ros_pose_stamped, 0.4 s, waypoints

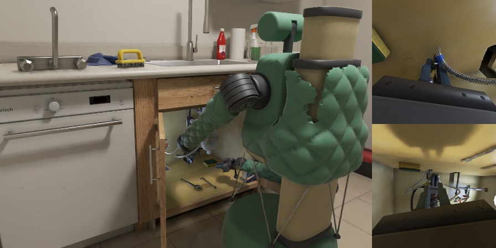R 639 -126 93, 91 18 -38, -29 92 -27, 20. L 908 -65 41, 20 8 -98, 42 89 16, 15. Base. Camera -742 991 906, 82 -50 -28, -52 -85 1
right_pose: {position: {x: 0.6386, y: -0.1261, z: 0.0928}, orientation: {x: -0.201, y: 0.806, z: -0.030, w: 0.555}}
right_gripper: {position: 0.0200}
left_pose: {position: {x: 0.9082, y: -0.0645, z: 0.0411}, orientation: {x: 0.221, y: 0.969, z: 0.061, w: 0.087}}
left_gripper: {position: 0.0154}
base: {forward: 0.0000, left: 0.0000, turn_left: 0.000}

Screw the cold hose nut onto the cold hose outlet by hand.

right_pose: {position: {x: 0.6386, y: -0.1260, z: 0.0930}, orientation: {x: -0.201, y: 0.806, z: -0.030, w: 0.555}}
left_pose: {position: {x: 0.9041, y: -0.0611, z: 0.0343}, orientation: {x: 0.217, y: 0.973, z: -0.038, w: 0.063}}
left_gripper: {position: 0.0304}
base: {forward: -0.0001, left: 0.0001, turn_left: 0.001}
